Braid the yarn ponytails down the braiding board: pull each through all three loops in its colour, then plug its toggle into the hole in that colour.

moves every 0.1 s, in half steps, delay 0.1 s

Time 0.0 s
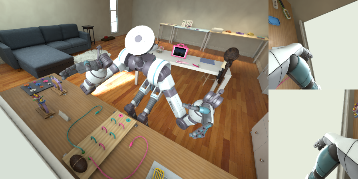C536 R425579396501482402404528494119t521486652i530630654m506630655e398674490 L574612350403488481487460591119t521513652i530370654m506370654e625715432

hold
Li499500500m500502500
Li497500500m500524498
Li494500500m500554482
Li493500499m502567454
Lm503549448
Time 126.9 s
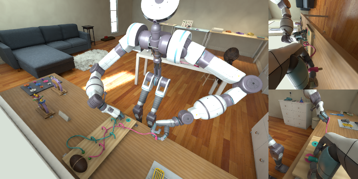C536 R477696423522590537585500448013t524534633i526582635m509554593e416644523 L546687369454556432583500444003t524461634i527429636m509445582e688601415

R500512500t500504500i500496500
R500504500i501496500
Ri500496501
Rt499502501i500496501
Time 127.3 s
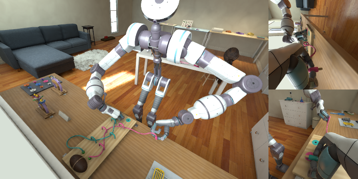C536 R477697423522590537585501448007t525538633i527577635m509554593e417645523 L546687369454556432583500444003t524461634i527429636m509445582e688601415

Ri500495500
Rt499503500i500495500
Rt499499500i500499499
R500502500t500503499i501497498m500500499
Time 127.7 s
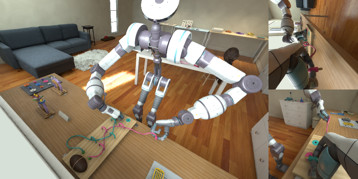C536 R477697423522590537585501448004t525539633i527573636m509554593e417645523 L546687369454556432583500444003t524461634i527429636m509445582e688601415

R502488502t500506498i501494497m500500496
R504472502498500500500t500507498i501493497e488486503
R508466499490500505500t500505498i501495498m500500496
R512470499483502511500t500503499i500497499m500500496
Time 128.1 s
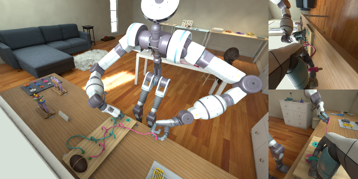C536 R478694423522591536585500448003t524540633i527572635m509554589e416644523 L546687369454556432583500444003t524461634i527429636m509445582e688601415

R518480497471502520500m500500496
R521484492462502525500m500500496
R523488492456502529500m500500496
R525488492454504530500t501504498i501496498m500500496
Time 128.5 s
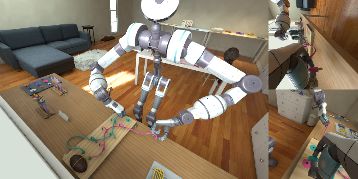C536 R481690421507599514584502446003t524540633i527572635m509554584e414642528 L546687369454556432583500444003t524461634i527429636m509445582e688601415

R525486492452504530500t501505498
R526488494454502530500i501495498m500501497
R527490492454502530500t500506498i501494497
R527492492452502530500m500501498
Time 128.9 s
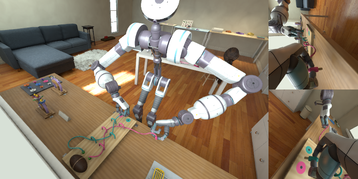C536 R485687418485597480583501444003t524540633i527572635m509555580e415644537 L546687369454556432583500444003t524461634i527429636m509445582e688601415

R525494492452504528500t501507497i501494497
R525500492450504528500t501508497i501493497
R527506492450504526500
R528510494450502524500
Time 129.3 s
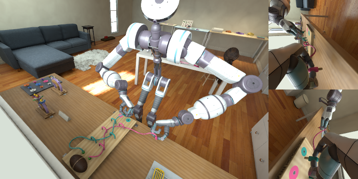C536 R490685415466579449581497442003t524540633i527572635m509556579e423651548 L546687369454556432583500444003t524461634i527429636m509445582e688601415

R528512494448502524500
R526512494450504524500
R524512496459502521500
R518510499469502516500
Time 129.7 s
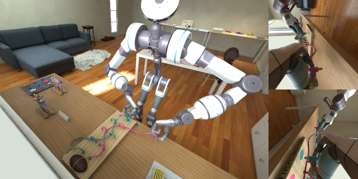C536 R495685412454551427581490442003t524540633i527572635m509556579e440663563 L546687369454556432583500444003t524461634i527429636m509445582e688601415

R508508499483502509500
hold
R498502498498500500500t500506498i501494497
Rt501504499i501496498
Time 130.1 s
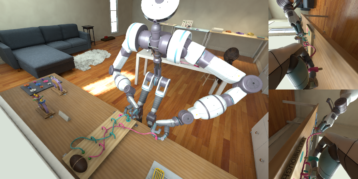C536 R496686412451540422581488443003t524540633i527572635m509556579e452667570 L546687369454556432583500444003t524461634i527429636m509445582e688601415

Rt500503499m500500501
Rt501504498m500500502
R502504504500500496500t501508497i501492497m500499503
R502508506499500492500t501512495i502489495m500500501
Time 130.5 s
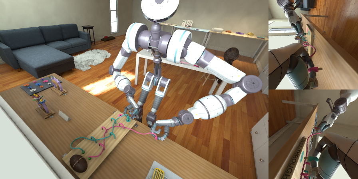C536 R496686412452540422581488443003t524540633i527572635m509556580e452667571 L546687369454556432583500444003t524461634i527429636m509445582e688601415

Rm500500499
R500502502500500498500t501512495i502489494
Rm500500498
hold
